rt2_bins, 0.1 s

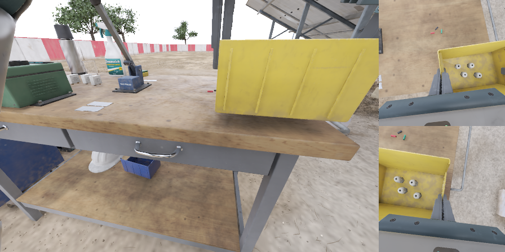R 461 -213 746, 26 2 -97, 0 -100 -2, 2. L 490 16 781, 33 -2 -95, 0 -100 2, 3. Head 11 29. Camera 143 16 810, 86 17 -49, 19 -98 0

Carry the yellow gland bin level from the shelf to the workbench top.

0 140 123 126 128 128 128 255 140 123 126 128 128 128 255 128 128
